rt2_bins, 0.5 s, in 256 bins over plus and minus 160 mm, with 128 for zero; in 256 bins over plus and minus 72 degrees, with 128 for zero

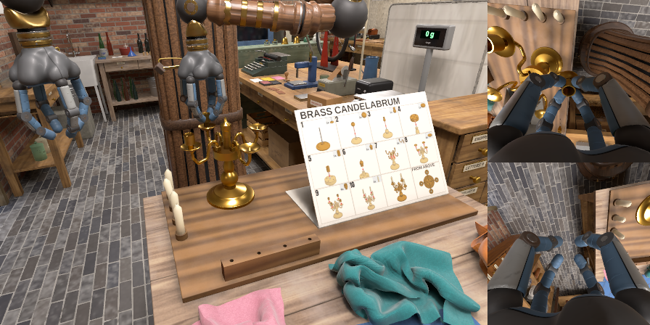R 487 -435 284, 0 0 -100, 81 58 0, 40, tips 0 -30 179, 30 0 179, 0 30 179, -30 0 179. L 401 -81 242, 4 1 -100, -65 -76 -3, 22, tips 0 21 178, 21 0 178, 0 -20 179, -20 0 179. Base. Camera 1278 -249 515, -86 27 -44, 32 95 -4

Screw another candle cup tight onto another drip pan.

0 128 128 128 128 128 128 202 128 128 128 128 128 128 128 128 128 128 128 128 128 128 126 128 128 127 247 128 128 128 128 128 128 128 128 128 128 128 128 128 128 128
